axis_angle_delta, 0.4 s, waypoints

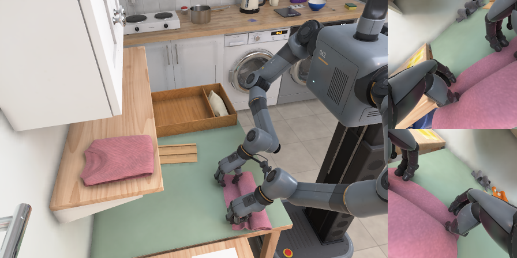R 470 48 838, 1 1 -100, 100 -2 1, 26, tips 17 27 123, 26 69 124, 6 70 124, -13 40 66. L 472 209 838, 0 -2 -100, -100 2 0, 25, tips 17 -27 123, 26 -69 124, 6 -69 124, -13 -40 66. Base. Camera 686 715 1699, -10 -76 -64, -98 17 -5

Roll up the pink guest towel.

right position: 0.1 0.0 -0.3; rotation: -0.41 0.91 -0.05 0.2; gripper: 0.0; thumb: 0.1 1.6 -0.4; index: -0.1 -0.9 -0.2; middle: 0.0 -0.8 -0.2; ring: 0.0 0.0 -0.5
left position: 0.0 0.0 -0.2; rotation: 0.05 0.99 -0.12 0.1; gripper: 0.0; thumb: 0.1 -1.4 -0.3; index: -0.1 0.9 -0.2; middle: 0.0 0.8 -0.2; ring: 0.0 0.0 -0.5
base: 0.0 0.0 0.0
